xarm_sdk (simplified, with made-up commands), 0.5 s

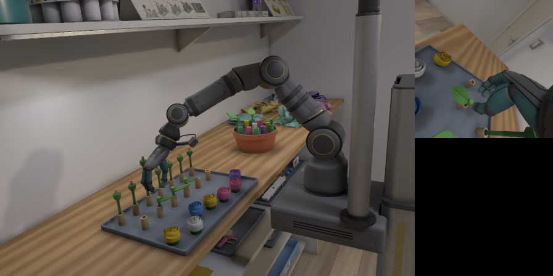R 456 344 106, 2 0 -100, 29 96 0, 23, tips 12 21 104, 20 57 105, 6 57 106. Base. Camera -167 1029 524, 51 -81 -30, -85 -51 -8
arm.set_servo_cartesian([455.6, 343.7, 105.7, 179.8, 1.3, 162.9])
arm.set_gripper_position(241)
arm.move_thumb(12.5, 21.5, 104.4)
arm.move_index(19.7, 56.9, 105.0)
arm.move_middle(5.9, 57.0, 105.8)
base.move(0.0, 0.0, 0.0)

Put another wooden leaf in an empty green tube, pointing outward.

arm.set_servo_cartesian([456.1, 343.8, 73.7, 179.9, 1.3, 162.9])
arm.set_gripper_position(197)
arm.move_thumb(12.5, 24.5, 104.5)
arm.move_index(19.6, 54.9, 105.0)
arm.move_middle(4.9, 53.0, 104.8)
base.move(0.0, 0.1, 0.0)
